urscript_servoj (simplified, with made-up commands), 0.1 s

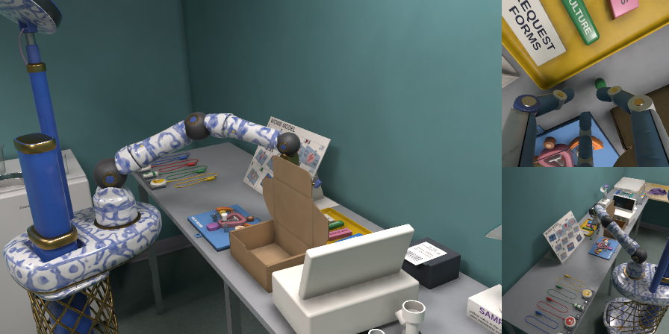R joints 30 62 -54 57 47 79 92, 431 -480 952, 0 0 -100, -97 -25 0, 36, tips 0 -26 146, 22 13 147, -22 13 146. Torso joints 539. Base. Camera -632 -1475 1657, 63 70 -34, 73 -68 -5
servoj([0.5186, 1.0816, -0.9380, 0.9985, 0.8126, 1.3816, 1.6063])
rq_move(191)
set_thumb([0.000, -0.026, 0.146])
set_index([0.022, 0.013, 0.147])
set_middle([-0.022, 0.013, 0.146])
set_torso([0.539])
set_base([0.000, 0.000, 0.0000])

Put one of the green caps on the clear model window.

servoj([0.5484, 1.1150, -0.9209, 0.9858, 0.8233, 1.3552, 1.5898])
set_index([0.023, 0.013, 0.147])
set_base([0.000, 0.000, -0.0001])
